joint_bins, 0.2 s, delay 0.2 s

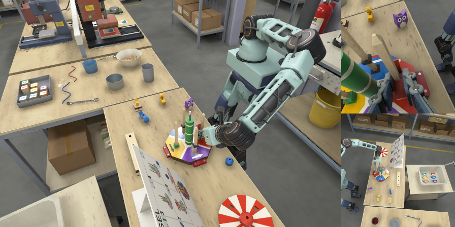R joints -77 76 -52 73 17 81 -57, 429 252 69, 0 -73 -69, -100 1 -1, 18. Torso joints 428. Base. Camera 756 771 743, -25 -69 -68, -93 37 -3

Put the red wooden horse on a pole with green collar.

128 128 128 128 128 128 128 62 128 128 128 128
